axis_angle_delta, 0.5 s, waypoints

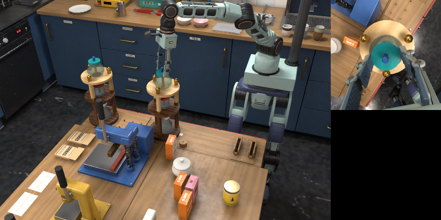R 501 -427 372, 10 -10 -99, -71 -71 0, 58. Base. Camera 1776 89 1172, -74 -30 -60, -35 94 -3

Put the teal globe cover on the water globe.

position: 0.0 0.0 0.0; rotation: 0.58 -0.14 -0.80 0.1; gripper: 7.0
base: 0.0 0.0 0.0
